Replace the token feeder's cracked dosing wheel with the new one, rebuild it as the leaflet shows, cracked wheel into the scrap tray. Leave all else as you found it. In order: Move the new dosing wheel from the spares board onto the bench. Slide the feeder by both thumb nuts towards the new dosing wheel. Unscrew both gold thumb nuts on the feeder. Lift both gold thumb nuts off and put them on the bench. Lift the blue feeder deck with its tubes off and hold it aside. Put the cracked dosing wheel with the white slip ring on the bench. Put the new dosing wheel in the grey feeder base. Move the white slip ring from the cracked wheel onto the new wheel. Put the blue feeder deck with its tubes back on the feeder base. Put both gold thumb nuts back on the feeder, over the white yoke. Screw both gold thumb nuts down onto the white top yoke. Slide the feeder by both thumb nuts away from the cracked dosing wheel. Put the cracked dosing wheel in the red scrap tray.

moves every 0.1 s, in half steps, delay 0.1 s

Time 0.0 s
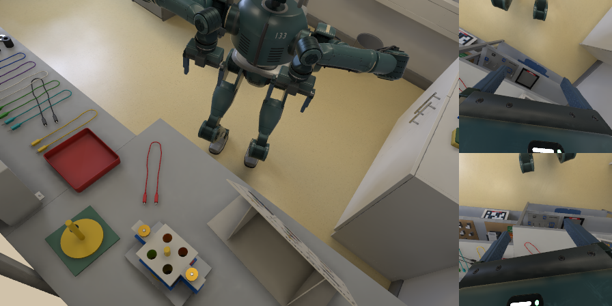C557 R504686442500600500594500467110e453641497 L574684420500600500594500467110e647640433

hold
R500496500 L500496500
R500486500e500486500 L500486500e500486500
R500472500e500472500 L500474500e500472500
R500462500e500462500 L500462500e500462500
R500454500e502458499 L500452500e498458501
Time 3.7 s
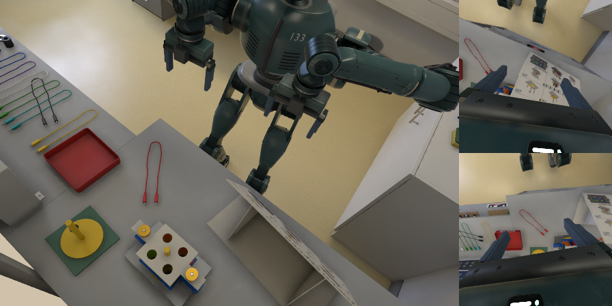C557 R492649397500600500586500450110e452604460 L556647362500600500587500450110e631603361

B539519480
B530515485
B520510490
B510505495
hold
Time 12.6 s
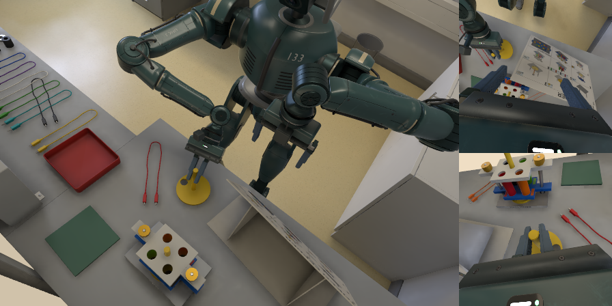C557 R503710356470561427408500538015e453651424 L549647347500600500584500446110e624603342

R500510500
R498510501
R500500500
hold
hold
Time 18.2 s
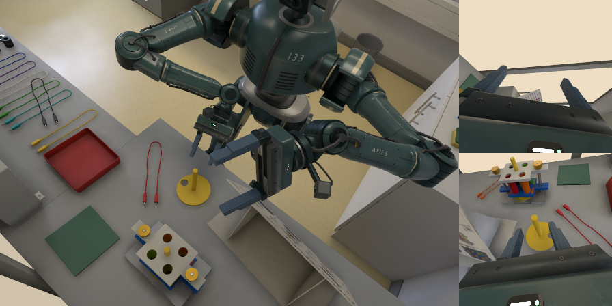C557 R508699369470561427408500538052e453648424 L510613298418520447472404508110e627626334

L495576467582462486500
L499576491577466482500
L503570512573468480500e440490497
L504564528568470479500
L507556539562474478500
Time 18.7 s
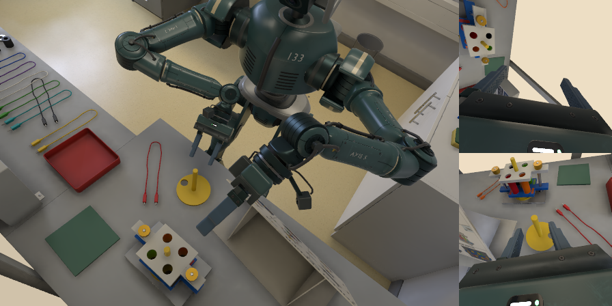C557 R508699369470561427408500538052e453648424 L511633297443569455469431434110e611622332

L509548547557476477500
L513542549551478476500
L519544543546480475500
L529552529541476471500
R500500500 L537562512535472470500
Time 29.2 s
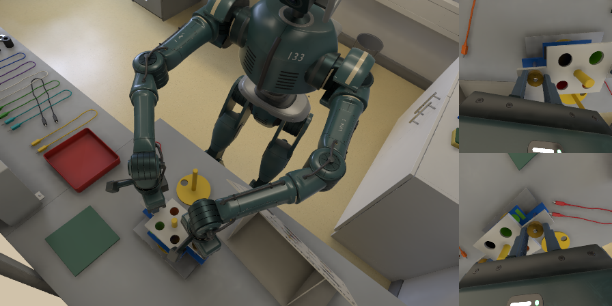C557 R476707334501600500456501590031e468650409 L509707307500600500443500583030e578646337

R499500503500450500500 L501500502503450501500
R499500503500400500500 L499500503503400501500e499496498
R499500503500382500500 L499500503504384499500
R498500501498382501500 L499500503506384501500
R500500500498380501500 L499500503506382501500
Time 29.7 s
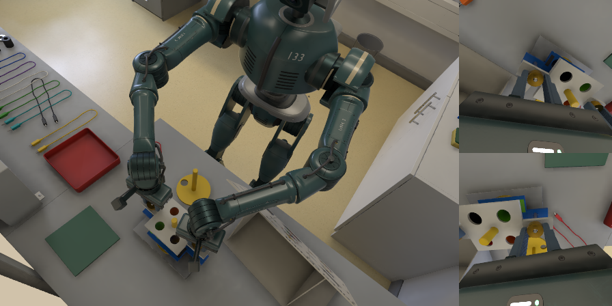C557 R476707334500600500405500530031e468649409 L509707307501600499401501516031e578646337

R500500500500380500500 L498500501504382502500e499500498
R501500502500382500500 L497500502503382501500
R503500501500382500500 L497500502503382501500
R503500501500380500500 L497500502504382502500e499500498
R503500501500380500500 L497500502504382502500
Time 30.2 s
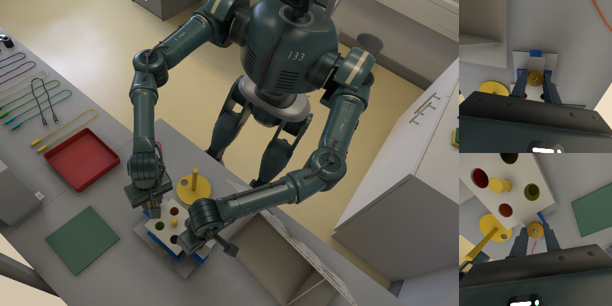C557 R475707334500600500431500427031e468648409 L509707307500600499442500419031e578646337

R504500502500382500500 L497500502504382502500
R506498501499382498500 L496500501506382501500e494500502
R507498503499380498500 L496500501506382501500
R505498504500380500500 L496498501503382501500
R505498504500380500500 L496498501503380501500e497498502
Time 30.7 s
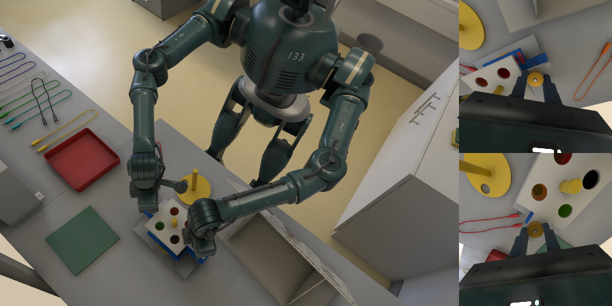C557 R475707334499600500524500403031e468648409 L509707307501600500537499407031e578646337

R506498506502380499500 L496498501504380502500
R504498507502382499500 L496498498504382502500
R504498507502390499500 L496498498502390503500e499500498
R504500507502430499500 L496498498501432502500
R503500508502482499510 L496498498499484503510
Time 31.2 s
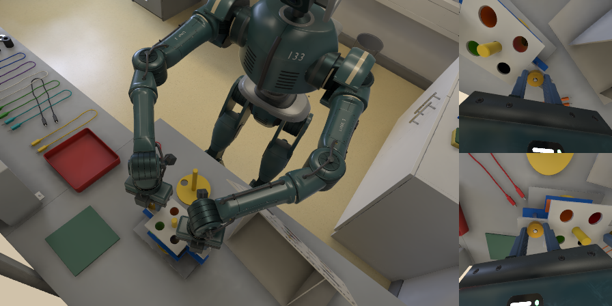C557 R475707333499600498597500475031e467647409 L509707308501600500599499489031e577646337

R503500508503546498508 L497498499499546503509
R499498503502596499500 L499500498498594504500
R502500499502616499500 L501502497497614502500e503498498
R502500499502618499500 L501500497496618501500
R500500500500618500500 L498498501497620499500
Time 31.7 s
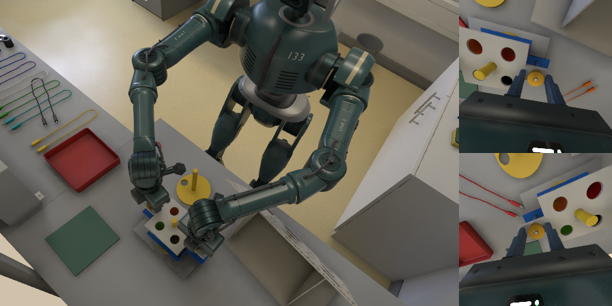C557 R476707334500600500550500413039e468647409 L509707307500600500562500422040e578646337

R498500501500618500500 L499500503497620499500e500498500
R500500500500618500500 L500500500498618501500
R500498500502620499500 L501500497498618501500
R500498500502620499500 L499500498497620502500e500500500
R500500500500618500500 L500500500496620501500
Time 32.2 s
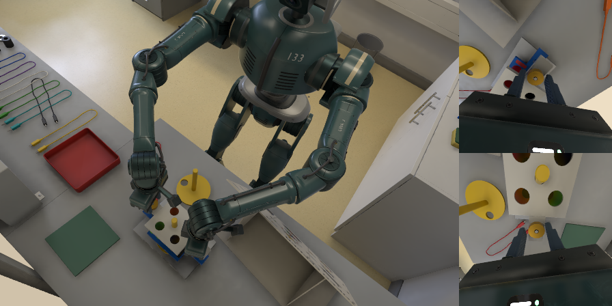C557 R476707334500600500444500417039e468648409 L509707307500600500456500410040e578646337

R500502500501618502500 L501500502496618501500
R500502500503618501500 L501502502497618499500e503498501
R502500499500618500500 L501500497497618499500
R500498500500620500500 L499498498497618502500
R498500501500620500500 L498500501497620502500e502500499
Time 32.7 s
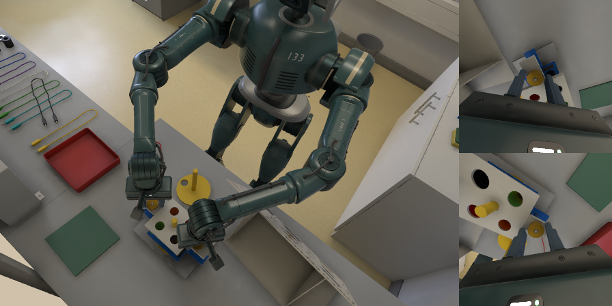C557 R476707334500600500400500503039e468648409 L509707307500600500401500489040e578646337

R500502500500618500500 L500500500497620499500
R502500499500618500500 L500500500497618499500
R500500500502610499485 L500502500498610501485e503500501
R500500500500568500500 L502500499498568501500
R500500500500514500500 L500498500498512501500
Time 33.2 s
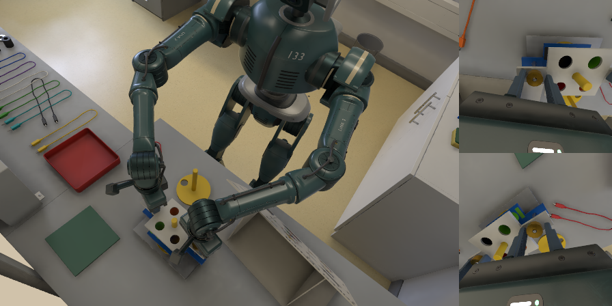C557 R476707334501600500455501589031e468649409 L509707307500600500443500582032e578646337

R498500501501452502500 L498498501500450500500
R498500501501404502500 L498498501502406499500
R498500501500384500492 L498498501503386501500e502496499
R498500501500382500500 L498498501503382501490
R500500500500382500500 L498498501504382499500
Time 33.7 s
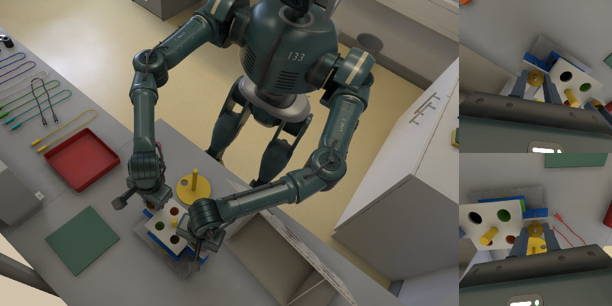C557 R476707334500600500405500530030e468649409 L509707307500600499401501516031e578646337

R500500500500382500500 L498498501506382501500e498500501
R502500499499380498500 L498498501503382501500
R503500501499380498500 L497498502503382501500
R503500501499382498500 L497498502503380501500e500498500
R503500501499382498500 L497498502504382499500
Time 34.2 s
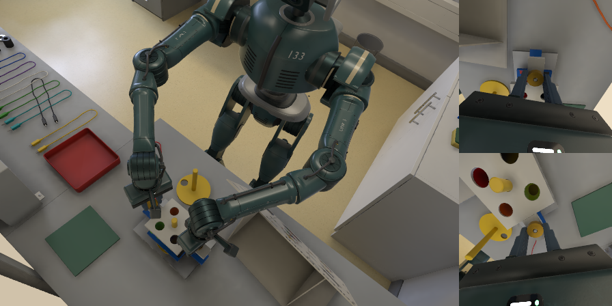C557 R475707334499600501431500428030e468647409 L509707307500600499442500418031e578646337

R506500501499380498500 L496498501506382501500
R506500501499380498500 L496498501504382502500e497498499
R507500503499380498500 L497498499503382501500
R507498503499380498500 L497498499503382501500
R505498504500382500500 L497498499504380502500e497496499
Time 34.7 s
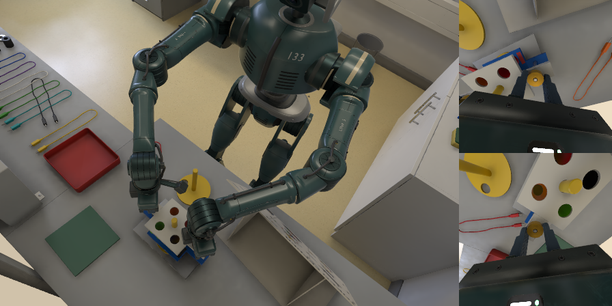C557 R475707334499600500535500406030e468647409 L509707307501600499547499412031e578646337

R506498506502382499500 L497498499504380502500
R506498506502380499500 L497498499504382502500
R504498507502388499500 L497498499502390503500
R504498507502430499500 L497498499502430503500
hold
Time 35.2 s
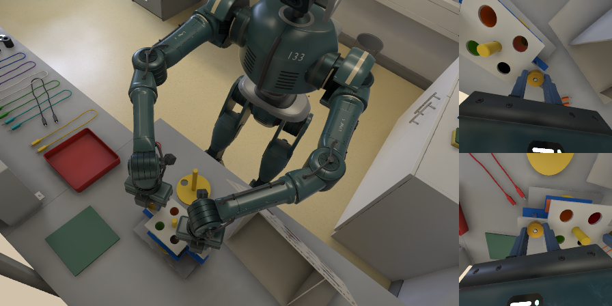C557 R475707333500600499596500473030e468647409 L509707307501600500599499486031e578646337

L497498499499496503500
hold
hold
R501498502500500500500 L501498502500500500500
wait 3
R500500500500500500500 L500498500500500500500
hold
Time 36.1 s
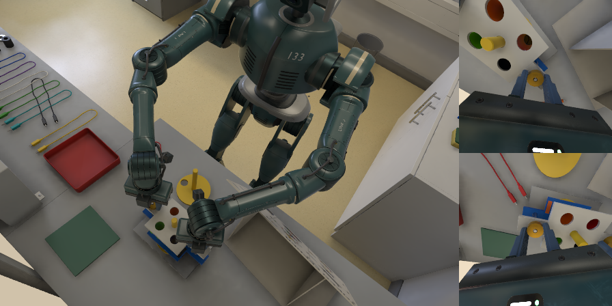C557 R475707333500600499597500477030e468647409 L509707307501600500600499491031e577646337

hold
hold
R501500502502510499510 L500498500498510501510
R501500504502550499509 L500498500498552504508
R502498506502594499500 L499498498498594504500
R501498504502616499500 L499500498498614501500
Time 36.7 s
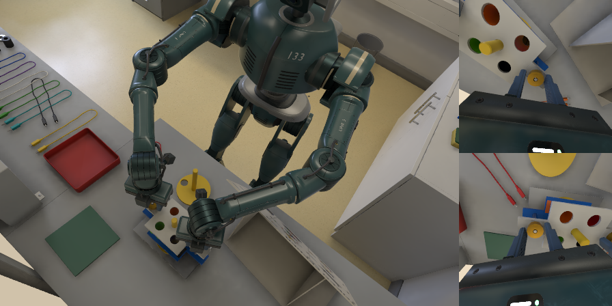C557 R475707334500600499593500462040e468647409 L509707307500600500597500475041e578646337

R501500502502620499500 L498502501497618499500e494498502
R500502500500618500500 L498502501497620499500
R500500500500618500500 L500500500496620501500
R500500500502620499500 L502500499496618501500e503494498
R500500500502620499500 L502500499497618499500
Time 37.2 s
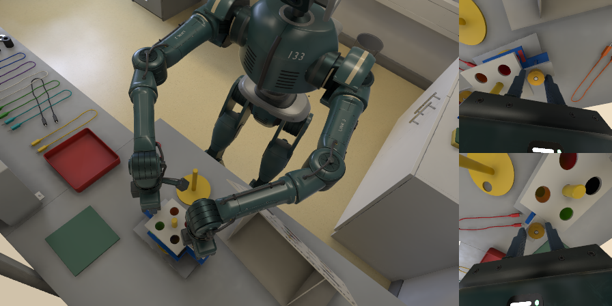C557 R476707334500600500496500400039e468647409 L509707307500600500510500401039e578646337

R500500500501618502500 L500498500498620501500
R500500500501618502500 L498500501498618501500
R500500500500618500500 L500500500496618501500e502498499
R500500500500618500500 L500500500496620501500
R498500501500620500500 L502500499497618499500
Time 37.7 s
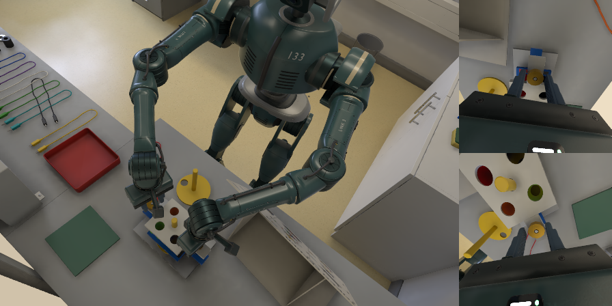C557 R476707334500600500409500460039e468648409 L509707307500600500415500447039e578646337

R500498500500620500500 L500500500498618501500e498498501
R500500500500618500500 L498500501498620501500
R500500500500618500500 L500500500496618501500
R501502502502618499500 L500502500496618501500
R500500500502610499485 L502500499498610501485e499496498
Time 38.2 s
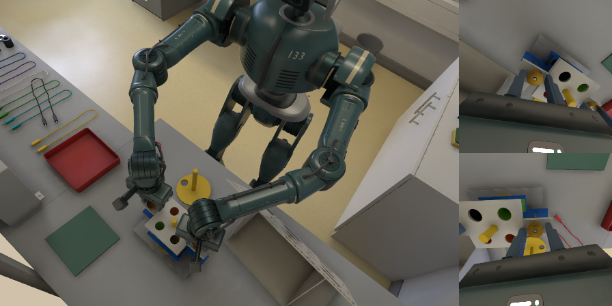C557 R476707334500600500424500565039e468648409 L509707307500600500416500554039e578647337

R500500500500568500500 L500500500498568501500
R500500500500514500500 L500498500498514501500
R498500501500452500500 L500498500500452500500
R498500501500404500500 L500498500502404499500
R498500501500384500500 L498498501504384499491e498498501
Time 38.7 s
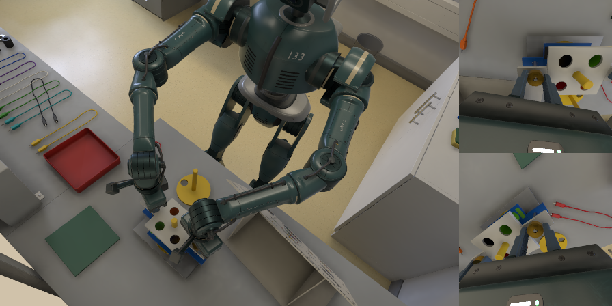C557 R476707334501600500435500576031e468648409 L509707307500600500425500566031e578646337

R498500501498382501490 L498498501504382499500
R500500500498382501500 L498498501503382501500
R500500500498380501500 L498498501503382501500e500500500
R502500499500380500500 L498498501504382502500
R503500501500382500500 L498498501503382501500
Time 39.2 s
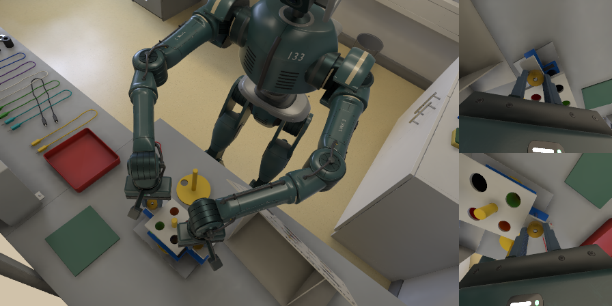C557 R475707334500600500401500486031e468647409 L509707307501600500404501472031e578646337

R503500501500382500500 L497498499503382501500e500494500
R503500501499380498500 L497498499503382501500
R506500501499380498500 L497498499503380501500
R506500501500382500500 L497498499503380501500
R506500501500382500500 L497498499503382501500
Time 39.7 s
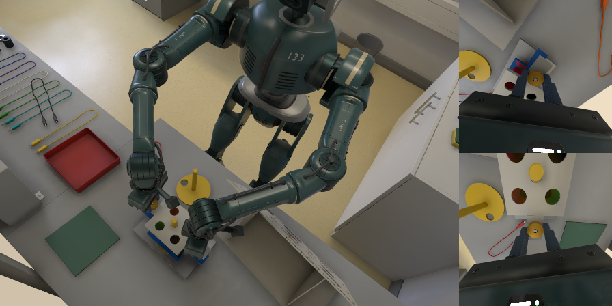C557 R475707334500600500480500402031e468647409 L509707307501600500494500400031e578646337

R507500503499380498500 L499498498503382501500e498498501
R505500504499380498500 L500498500503382501500
R505500504499380498500 L498500501504382502500
R505500504502380499500 L498500501504382502500e502496499
R504500507502390499500 L498500501504390502500
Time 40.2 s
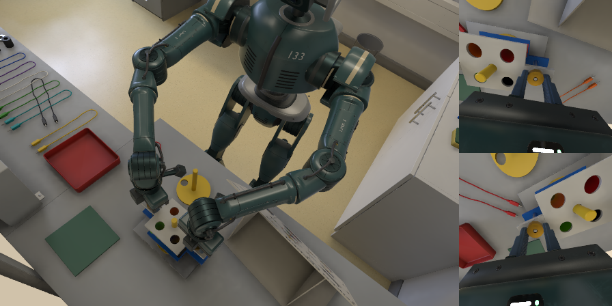C557 R475707333499600499579500439031e468646409 L509707307501600499587499451031e578646337

R504500507502432499500 L498500501504430502500
R504500507502484499510 L498500501502482503510
R503500508503544498508 L498500501499546503509
R502500506503594498500 L500500500499596503500
R500498500502616499500 L502500499498616501500
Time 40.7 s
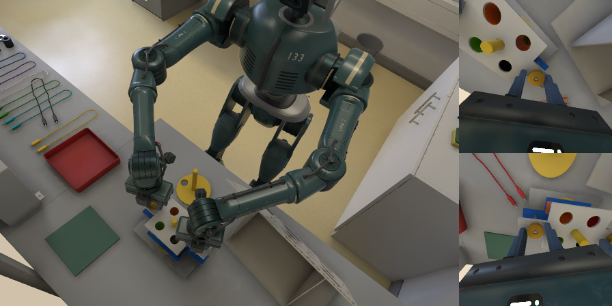C557 R476707334500600500588500453039e467647409 L509707308500600499594500466040e578646337

R502500499500618500500 L502502499498618501500e502496499
R500500500500618500500 L500500500497618499500
R498500501500620500500 L500498500496618501500
R500500500502620499500 L498500501498620501500
R500500500502618499500 L500502500497620499500e498496501
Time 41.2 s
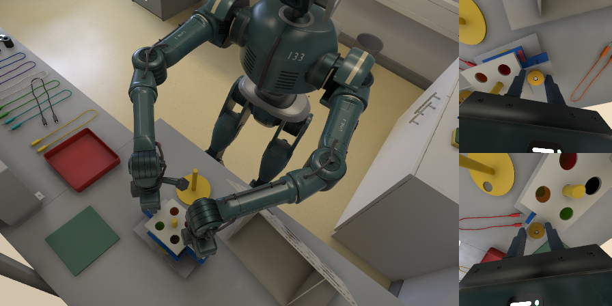C557 R476707334500600500496500400039e467647409 L509707307500600500511500401040e578647337

R500500500500618500500 L500500500496618501500
R500500500501620502500 L500498500496618501500
R500500500500620500500 L500500500497618499500
R500500500500618500500 L500502500498620501500e500500500
R498500501502618499500 L500500500498620501500
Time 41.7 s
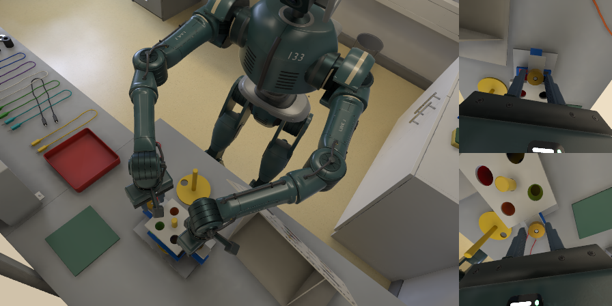C557 R476707334500600500408500460039e467647409 L509707307500600500415500447040e578646337

R500500500502618499500 L500500500496618501500
R502500499500618500500 L500500500496618501500e500498500
R502500499500618500500e500506500 L500500500497618499500
R500500500500620500500 L500500500498618501500
R498502501503612501485 L500502500498610501485e500500500
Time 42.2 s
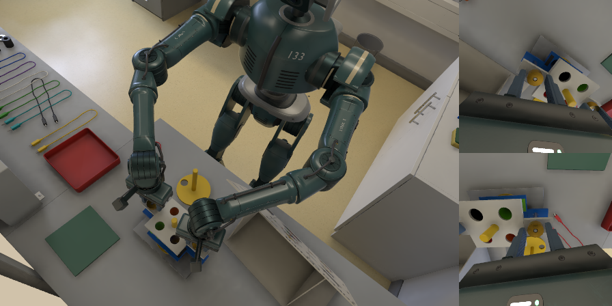C557 R476707334500600500424501565039e468648409 L509707307500600500415500553040e578647337

R500498500500568500500 L501500497498568501500
R502500499500512500500 L500500500498514501500
R499500503500450500500 L500500500500452500500
R499500503500404500500 L500500500502404499500
R498500501500384500492 L500500500504384499500e500496500
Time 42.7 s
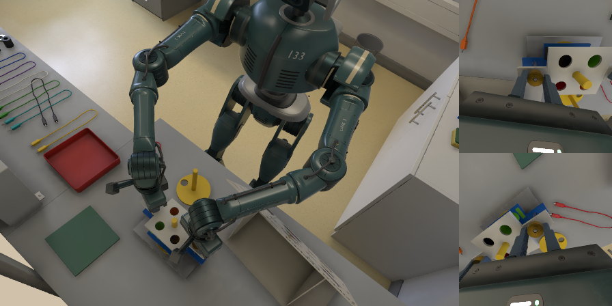C557 R476707334500600500435500576031e468648409 L509707307500600500425500566031e578646337

R500500500500380500500 L498500501503382501490
R500500500500382500500 L498500501503382501500
R500500500500382500500 L498500501503382501500
R503500501498380501500 L498500501504382499500e497500502
R503500501497380499500 L497500502504382499500
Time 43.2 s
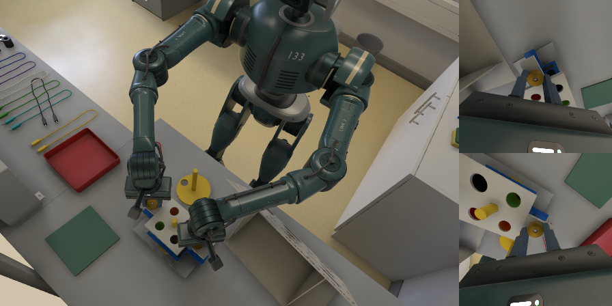C557 R475706334500600501403500475031e468647409 L509707307500600499408500461031e578646337

R503500501499382498500 L497500502503382501500e500494500
R503500501502382499500 L497500502503382501500
R506500501500380500500 L496500501504382502500
R506500501500380500500 L496500501504382502500
R506500501502382499500 L496500501504382502500
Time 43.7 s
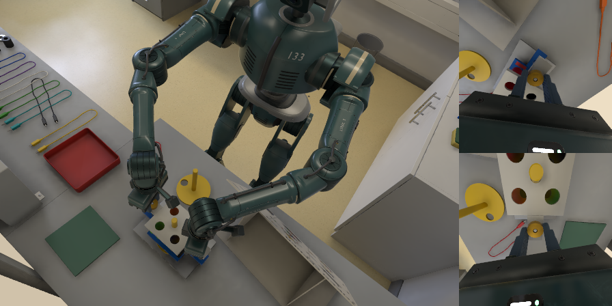C557 R475706334499600500469499405031e467647409 L509707307501600499483499401031e578646337

R507500503502382499500 L497500499504382502500e497496499
R505500504502380499500 L497498499504382502500
R505500504502380499500 L497498499504380502500
R506500506502380499500 L497498499504380502500
R504500507502390499500 L497498499504390502500e497500499
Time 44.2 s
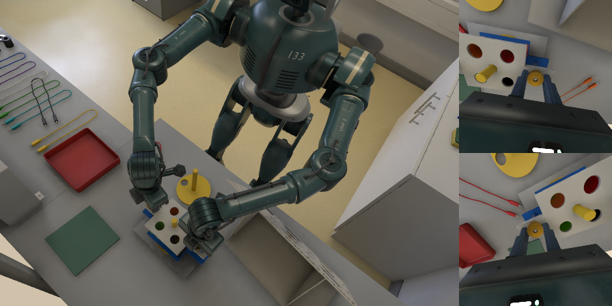C557 R475706333499600499579500439030e468646409 L509707307501600500587499451031e578646337

R504500507502432499500 L497498499501432502500
R503500508502474499500 L499500498499476503500
L499500498499496503500
hold
hold
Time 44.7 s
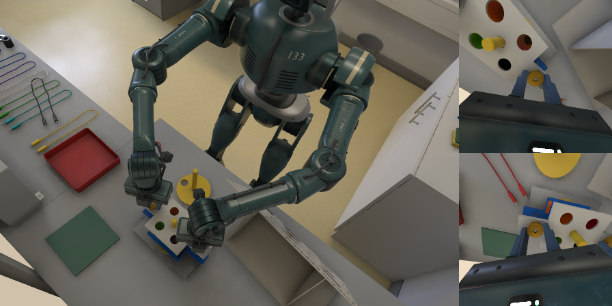C557 R475706333500600499597500478030e467646409 L509707307501600500600499491031e578646337

R501500502500500500500 L501498502500500500500
hold
hold
hold
R500500500500500500500 L500500500500500500500
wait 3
R502500503502552499510 L500500500499552503510
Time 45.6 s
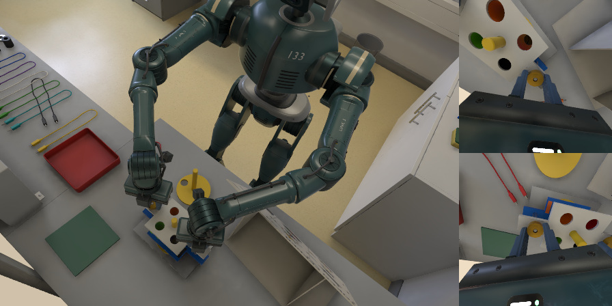C557 R475706333499600499598500478030e468646409 L509707307501600500600499491031e578646337

R502500506503602498509 L499500498498602504508
R503500508503620498500 L499498498497618502500
R499500503500620500500 L497498499496618501500e496496501
R500500500500618500500 L498500501497618499500
R500500500500618500500 L500500500497618499500
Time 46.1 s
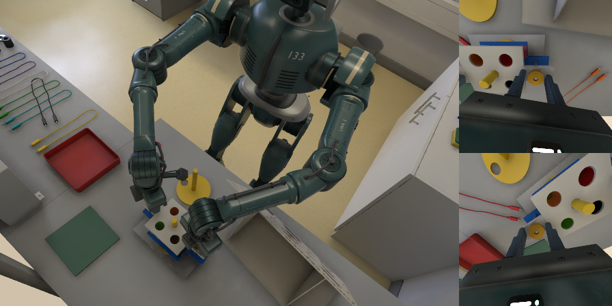C557 R476706334500600500540500408039e467646409 L509706307500600500553500415039e578646337

R500500500502620499500 L500500500498618501500e500494500
R500500500502620499500 L500500500497620502500
R500500500500618500500 L500500500496620501500
R500498500501618502500 L500502500497618499500
R500500500500618500500 L500500500497618499500
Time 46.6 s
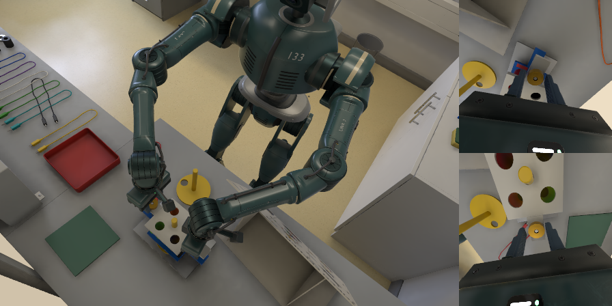C557 R476706334500600500435500424039e468647409 L509707307500600500446500416039e578646337

R500500500500620500500 L500500500496618501500e502494499
R500500500502620499500 L500500500497618502500
R500500500502618499500 L500500500498620501500
R500502500501618502500 L502502499497620499500
R500500500501618502500 L500500500496618501500e499498498
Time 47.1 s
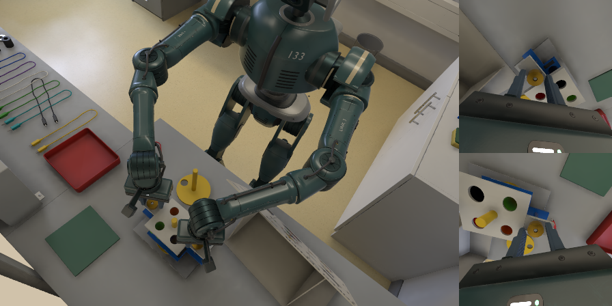C557 R476706334500600500407500536039e468647409 L509707307500600500403500523039e578646337

R500500500500618500500 L500498500497618502500
R500500500500610500485 L500498500498610501485
R500500500500568500500 L500500500497568499500
R500500500500514500500 L500500500500514500500
R499500503500452500500 L500500500502452499500e498494501
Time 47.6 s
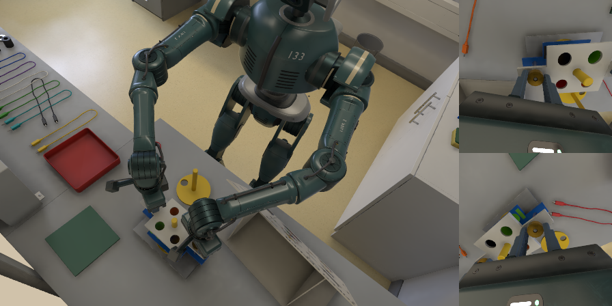C557 R476706334500600500454500589031e468647409 L509706307500600500442500582031e578646337

R498500501500404500500 L500500500502404499500
R498500501500384500500 L498500501503384501492
R500500500500380500490 L498500501503382501500
R500500500500382500500 L498500501504382499500e497498502
R500500500500382500500 L498500501506382501500
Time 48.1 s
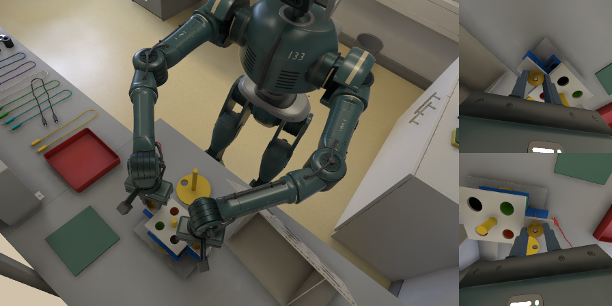C557 R476706334500600501402500519031e468647409 L509706307501600499400501505031e578646337

R502500499500382500500 L498500501504382502500
R503500501499380498500 L498500501503382501500e502496499
R503500501499380498500 L498500501504382502500
R503500501499382498500 L497500499504382502500
R506500501500382500500 L497500499503380501500
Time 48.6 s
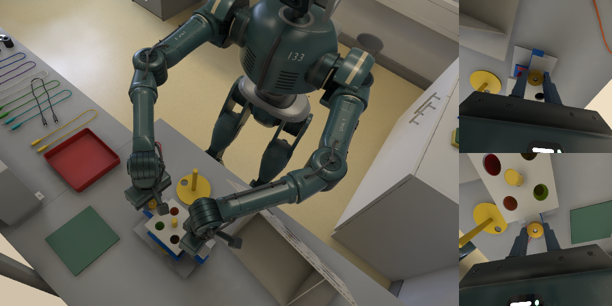C557 R475706334500600500449500414031e468647409 L509706307500600500461500408031e578646337

R506500501500380500500 L497500499504380499500
R506500501499380498500 L497500499504382499500e498494504
R507500503499380498500 L497500499503382501500
R505500504499380498500 L497500499504382502500
R505500504502382499500 L497500499504382502500
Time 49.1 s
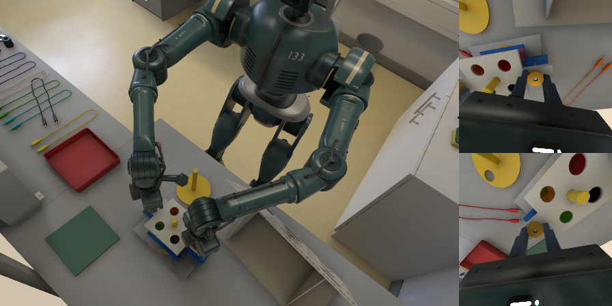C557 R475706333499600499555500417031e468646409 L509706307501600499566499425031e578646337

R505500504502382499500 L497500499504380502500
R504500507502390499500 L497500499504388502500e500498500
R504500507502430499500 L497500499504432502500
R504500507502482499510 L497500499501484502510
R502500506503546498508 L499500498499546503509
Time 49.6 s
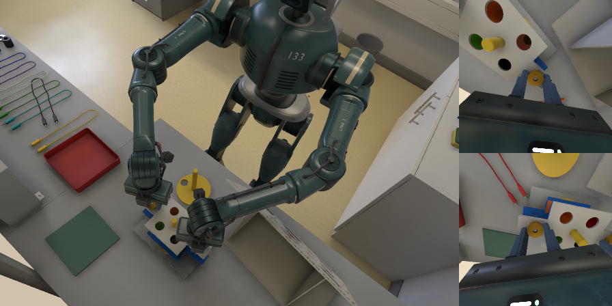C557 R475706333499600499597500476031e467646409 L509706307501600500599499489031e577646337

R502500506502594499500 L500500500498594504500
R500500500502616499500 L502500499497614502500
R500500500502620499500 L500500500498618501500e500496500
R500500500500618500500 L500500500497620499500
R500500500500618500500 L500500500496620501500
